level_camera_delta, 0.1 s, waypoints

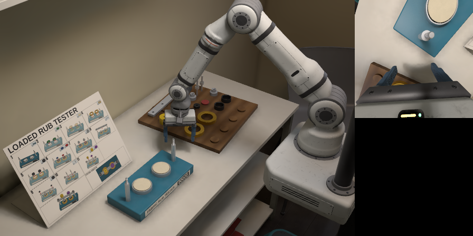R 16 1119 1420, -1 100 0, -100 -1 -6, 92. Base. Camera 1203, 0 58 81, 100 -1 0

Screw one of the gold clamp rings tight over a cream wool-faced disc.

R538501580501455500500 B501500500
